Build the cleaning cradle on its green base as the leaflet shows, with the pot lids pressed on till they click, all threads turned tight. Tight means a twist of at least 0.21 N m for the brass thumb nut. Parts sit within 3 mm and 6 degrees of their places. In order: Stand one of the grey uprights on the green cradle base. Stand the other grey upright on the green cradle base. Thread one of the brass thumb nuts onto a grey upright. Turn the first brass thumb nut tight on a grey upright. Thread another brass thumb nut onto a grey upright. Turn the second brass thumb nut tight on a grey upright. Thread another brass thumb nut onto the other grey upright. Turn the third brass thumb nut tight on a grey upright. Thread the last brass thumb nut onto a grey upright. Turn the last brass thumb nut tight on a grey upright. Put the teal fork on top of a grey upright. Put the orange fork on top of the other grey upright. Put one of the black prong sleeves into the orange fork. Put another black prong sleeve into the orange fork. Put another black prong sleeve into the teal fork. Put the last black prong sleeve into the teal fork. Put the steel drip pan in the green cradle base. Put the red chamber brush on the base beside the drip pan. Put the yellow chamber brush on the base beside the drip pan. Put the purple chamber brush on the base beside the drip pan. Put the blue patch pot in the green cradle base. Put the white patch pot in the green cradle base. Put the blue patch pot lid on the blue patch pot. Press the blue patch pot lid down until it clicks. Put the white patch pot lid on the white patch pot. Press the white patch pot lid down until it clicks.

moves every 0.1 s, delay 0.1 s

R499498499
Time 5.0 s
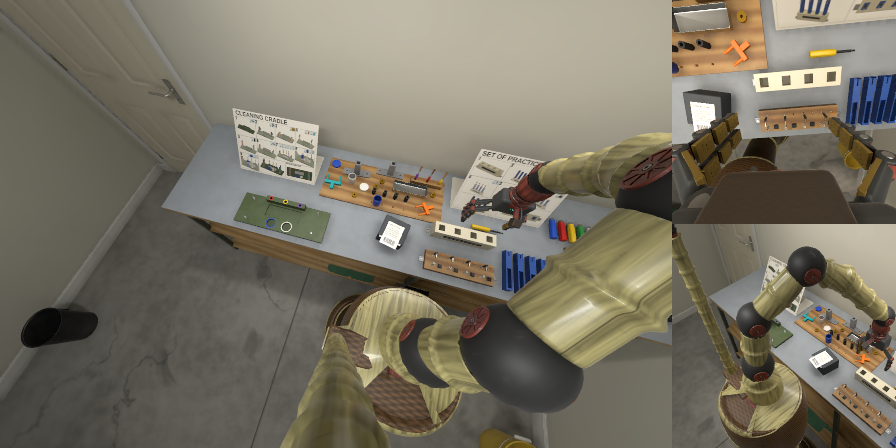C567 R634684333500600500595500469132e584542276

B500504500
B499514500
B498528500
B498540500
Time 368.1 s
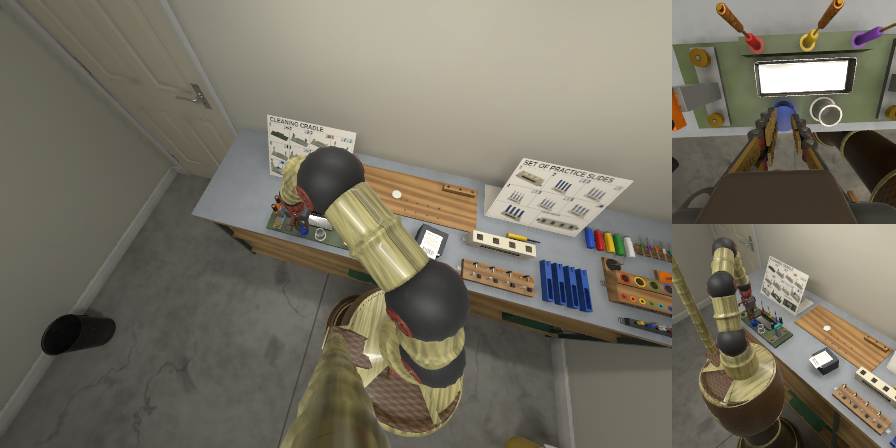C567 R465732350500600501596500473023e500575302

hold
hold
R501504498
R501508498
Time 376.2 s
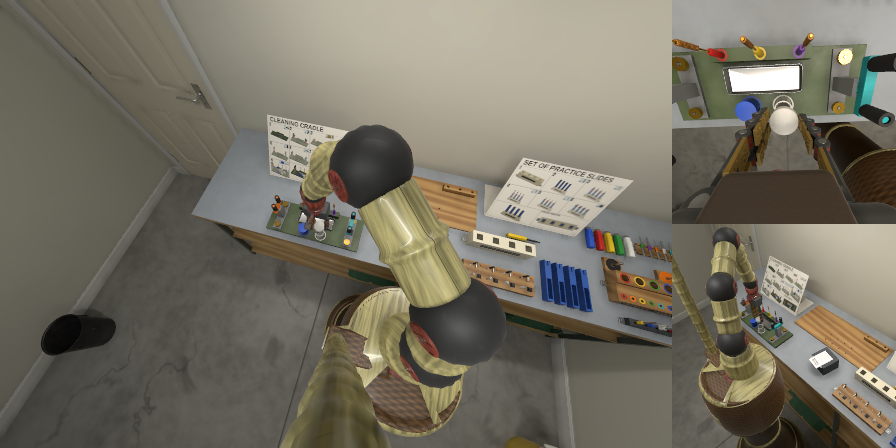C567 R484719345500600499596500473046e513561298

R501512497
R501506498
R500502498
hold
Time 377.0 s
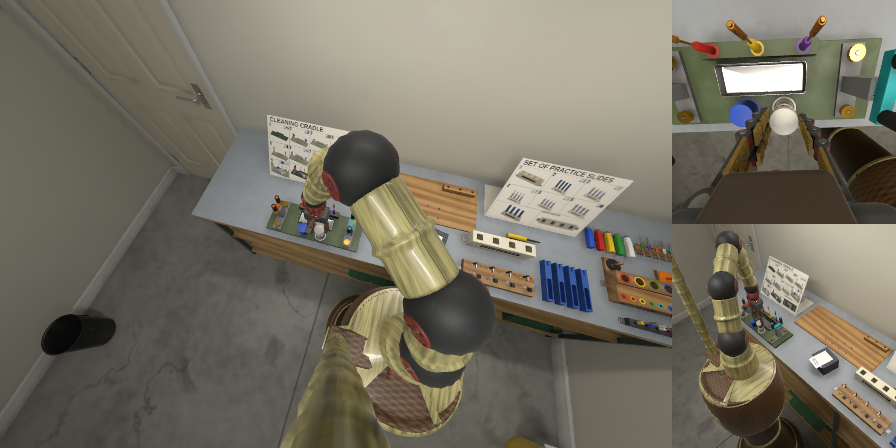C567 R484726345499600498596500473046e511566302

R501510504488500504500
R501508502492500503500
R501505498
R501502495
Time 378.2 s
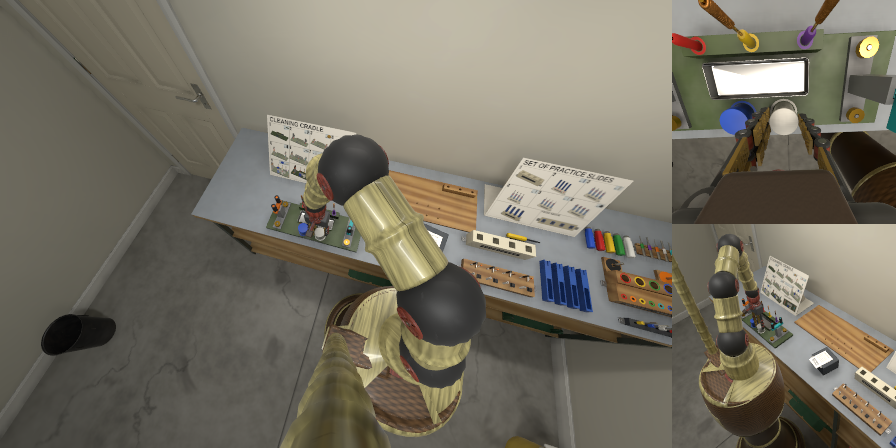C567 R483733344500600501596500473046e509571304

hold
hold
hold
R501500499
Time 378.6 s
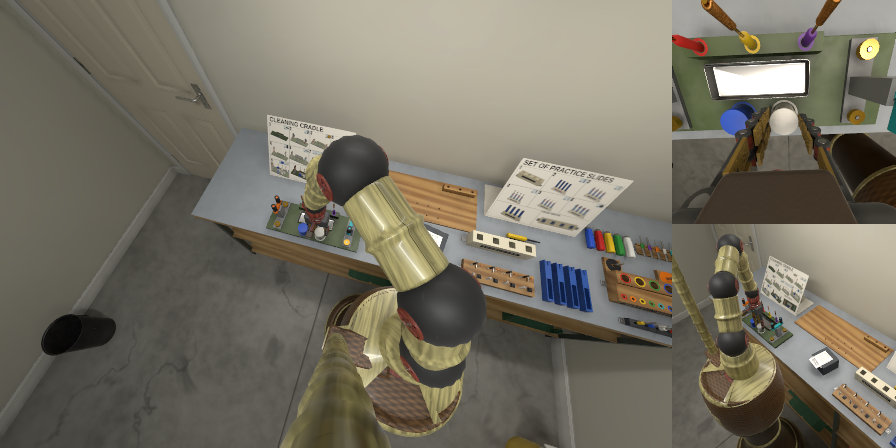C567 R483733344500600501596501473046e509571303

R501502500500500500510
R501502500
hold
hold
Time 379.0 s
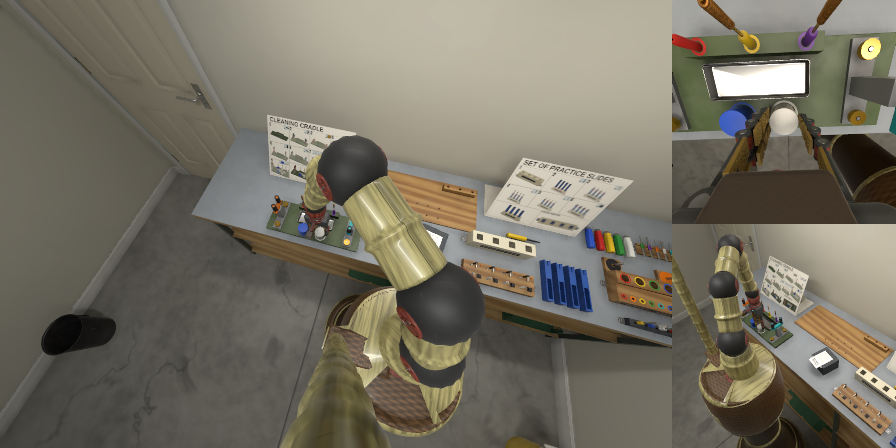C567 R483734345500600501596501473049e508572304

hold
hold
R501497499
R501491498
R500485498500500500467
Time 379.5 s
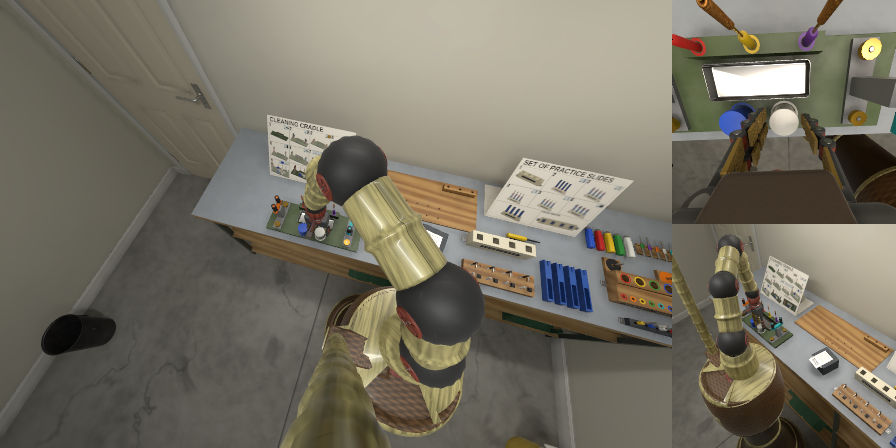C567 R483734345500600501596501473056e509571304

R500486498
hold
hold
hold
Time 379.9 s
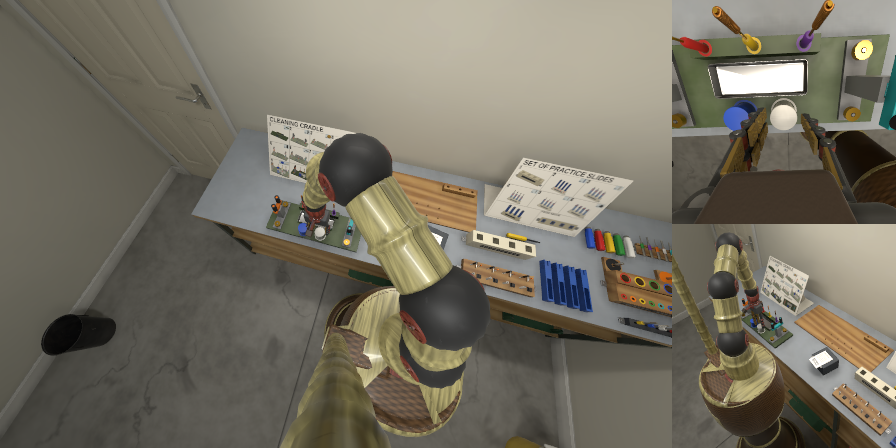C567 R483731344500600501596500473056e509568303

hold
hold
hold
hold
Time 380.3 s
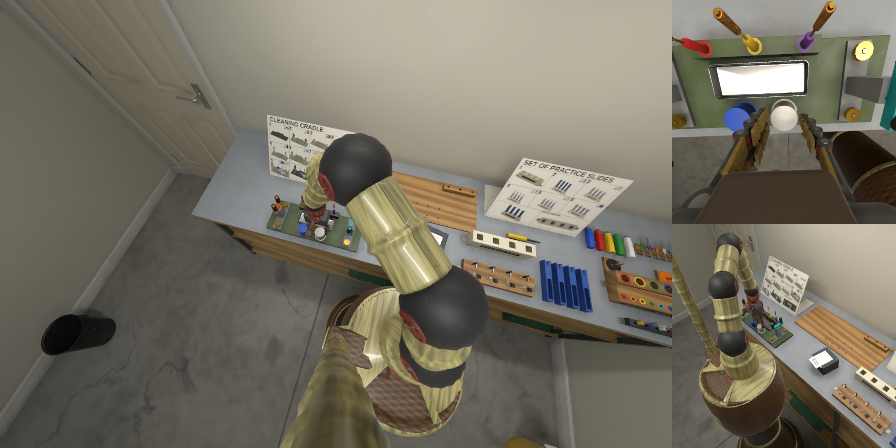C567 R483731344500600501596500473046e510569302

hold
hold
hold
Re493501507
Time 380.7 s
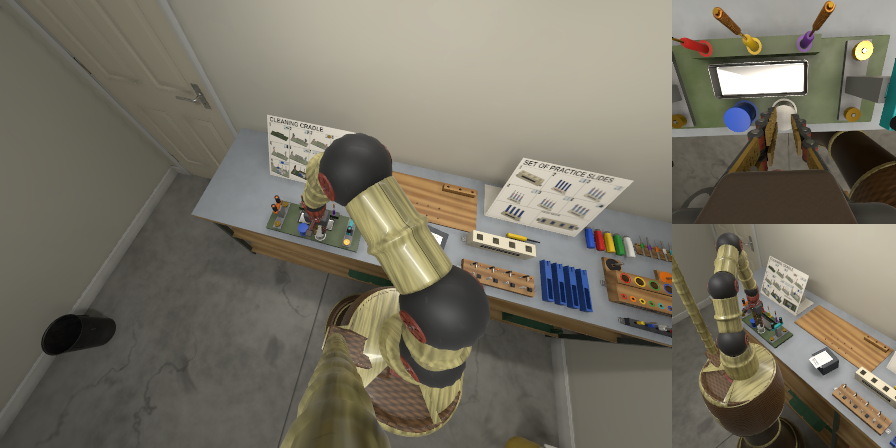C567 R483731345500600501596500473023e509569302

R501501499
R501504499
R501504498
hold
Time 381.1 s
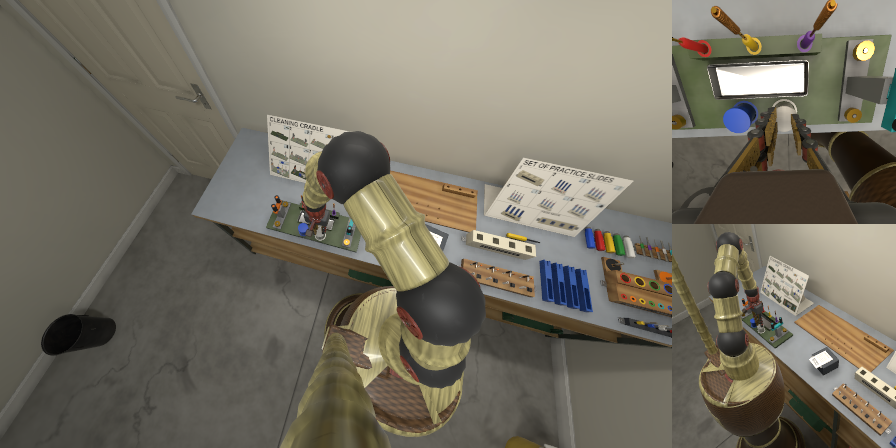C567 R483732345500600501596500473023e509569304

hold
R501504498
R501508498
R501512498
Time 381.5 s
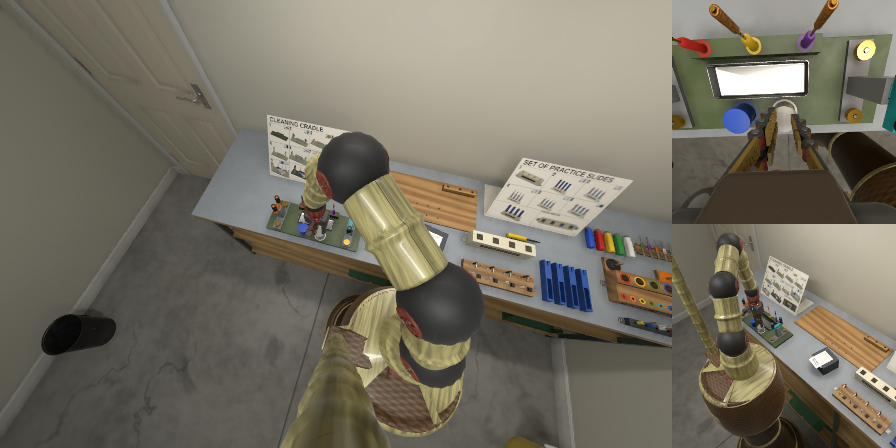C567 R483732345500600501596501473023e508569304

R501515498
R501515498
R501513498
R501507498
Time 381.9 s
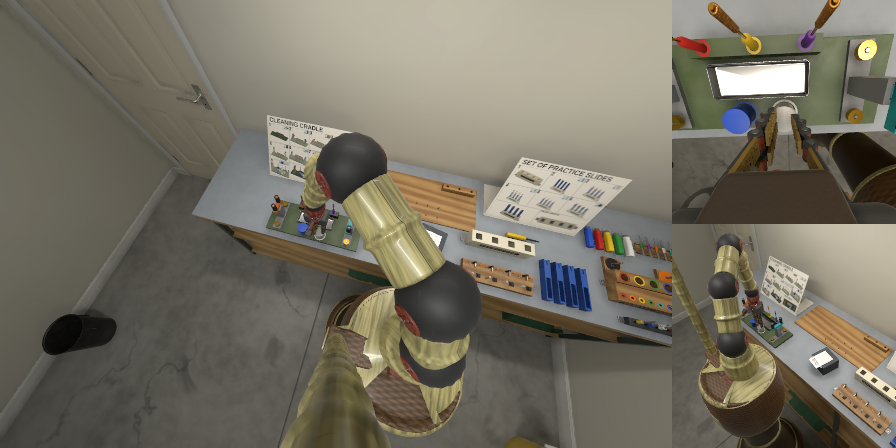C567 R482733347500600501596501473023e507571307

R501501498
R501500498
hold
R502500497501500500500
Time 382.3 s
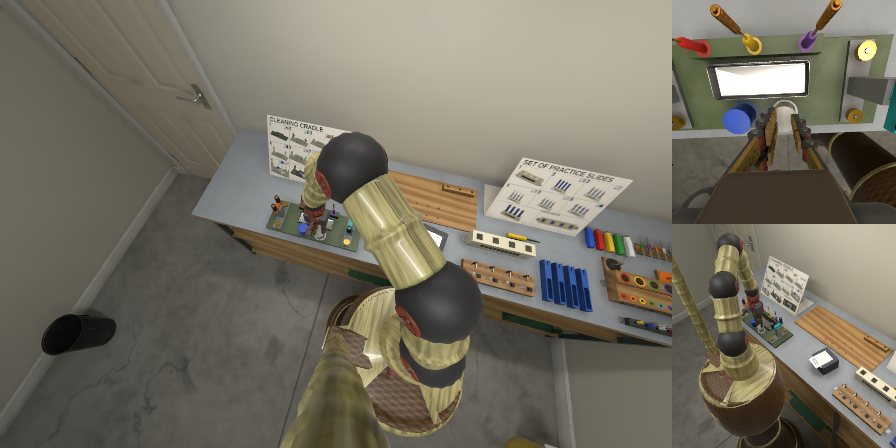C567 R483732345500600500596500473023e508570305

hold
hold
R501481498
R501461499
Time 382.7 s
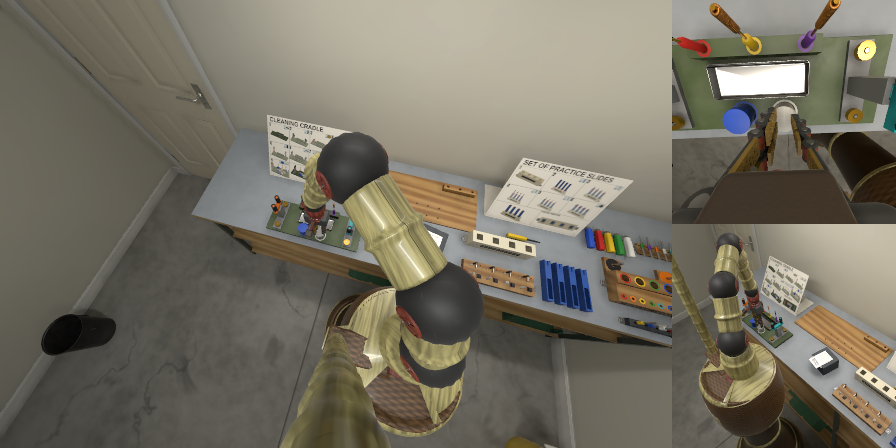C567 R483732345500600501596500473023e508569304

R499442504
R500437507
R498436518
R497440529499500500540
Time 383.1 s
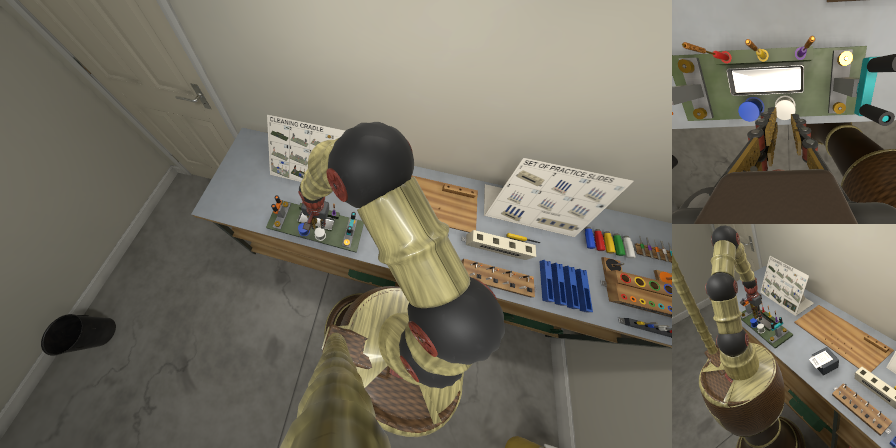C567 R483713346500600502596501473023e514556295

R495447540499500500540
R494453546499500500540
R495464542499500500540
R496473533500500500540
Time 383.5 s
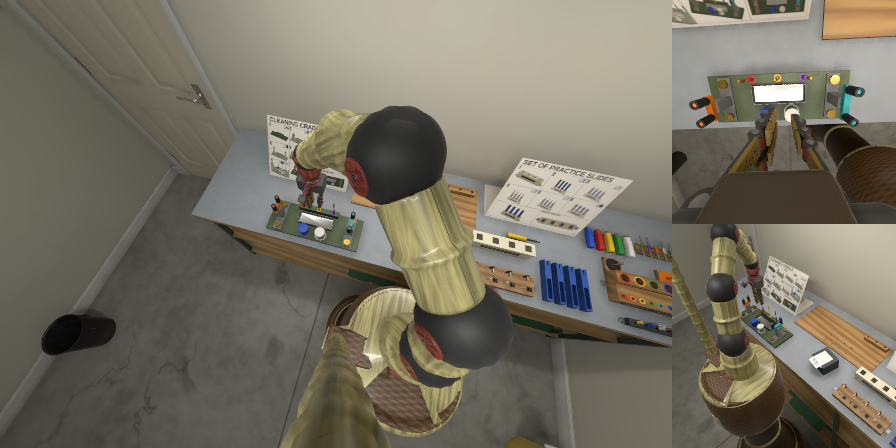C567 R481691361500600501596501473024e519550294

R499485517500500500540
R500493505500500500540
R501498498501500500540
R501498499501500500540
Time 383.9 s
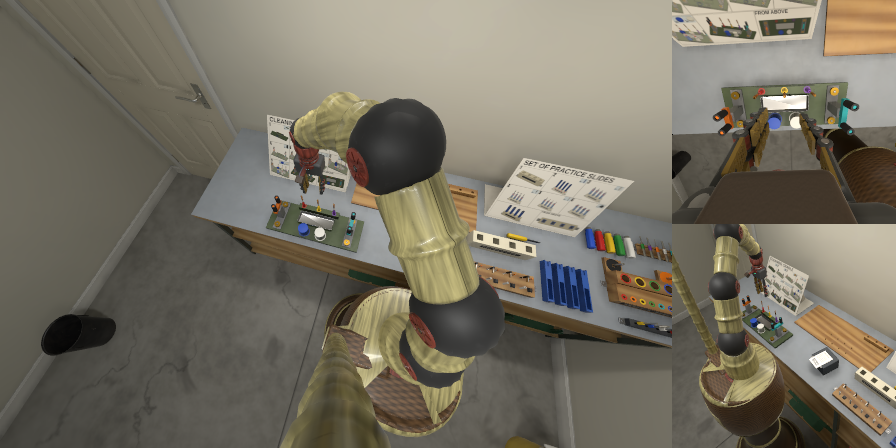C567 R480685370500600499596500473055e519550296

R501498499500500500540
R501499499500500500540
R500499499500500500540
R500498498500500500540
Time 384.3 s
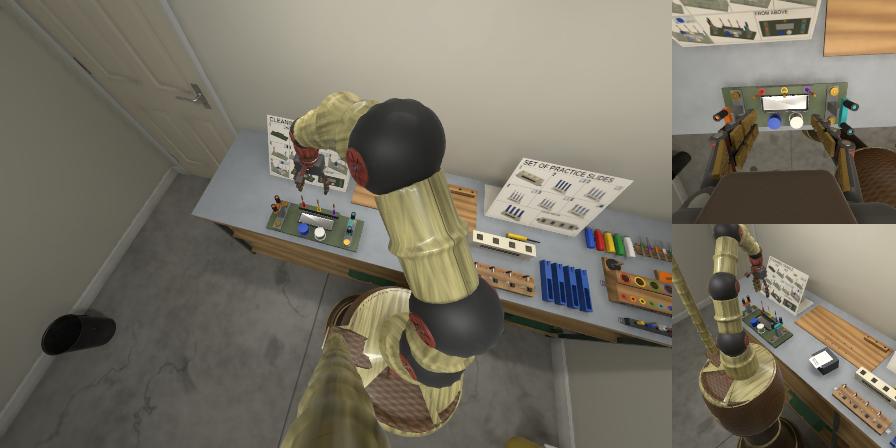C567 R480684370500600500596500473091e519551297

R501497498501500500532
R501498498
R501498498500500500500
hold
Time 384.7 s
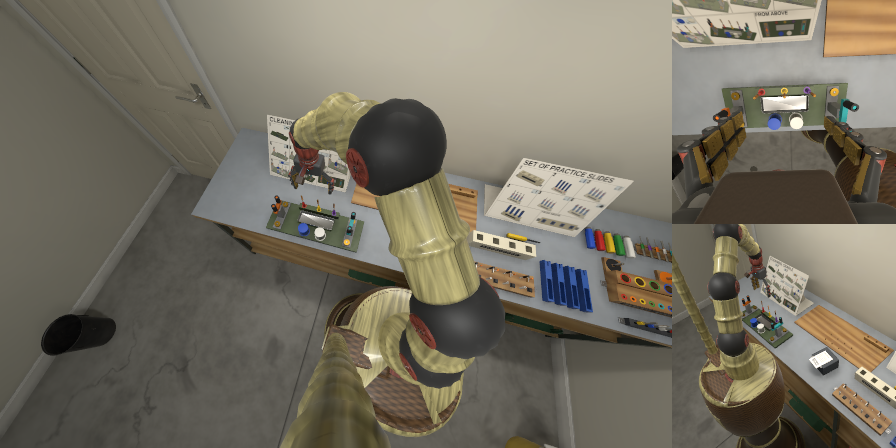C567 R480684370500600501596500473126e519550296

hold
R501499499
hold
hold
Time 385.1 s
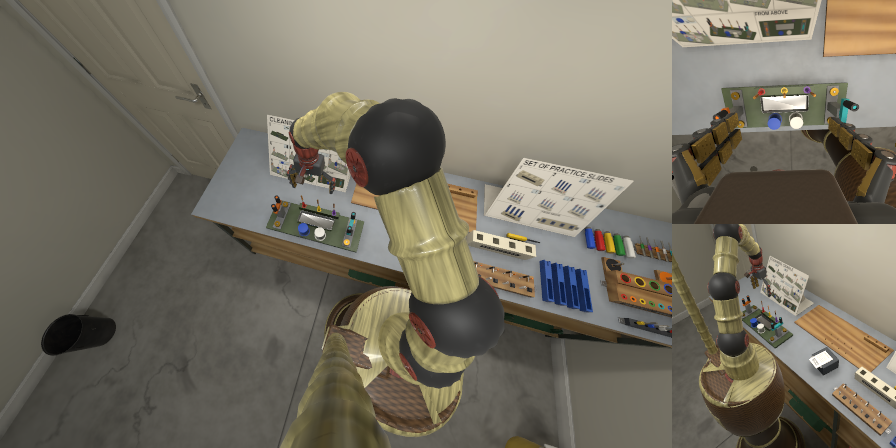C567 R480685370500600500596500473132e519551296

hold
hold
hold
hold
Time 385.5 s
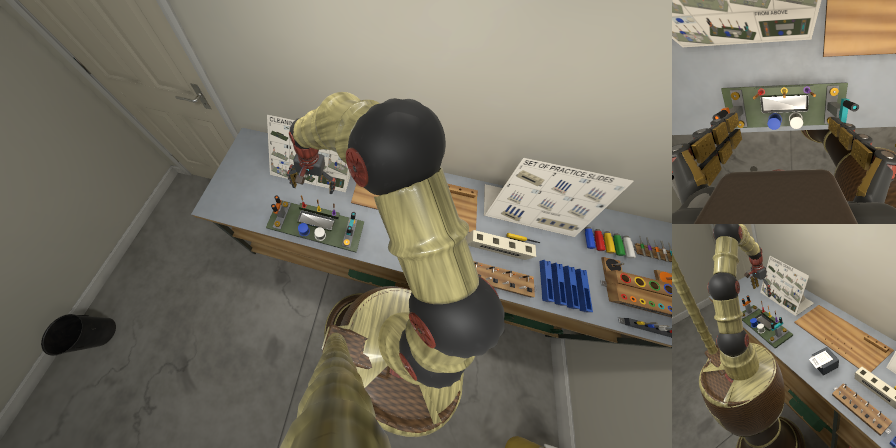C567 R480685370500600500596500473132e519551296

hold
hold
hold
hold
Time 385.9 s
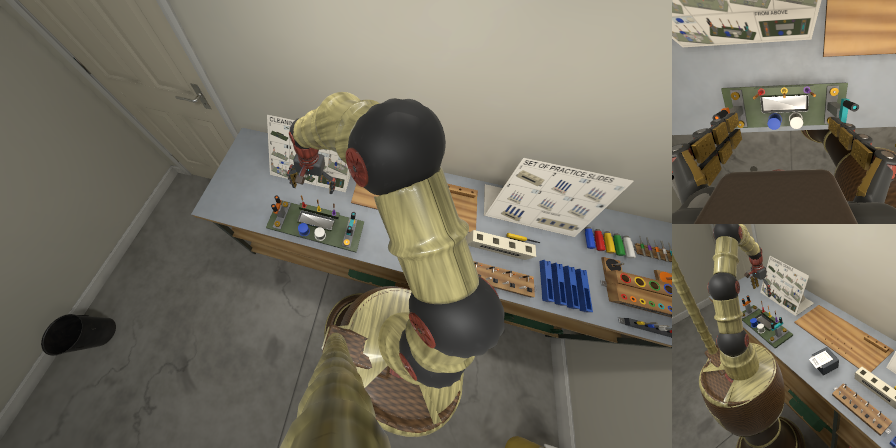C567 R480685370500600500596500473132e519551296

done
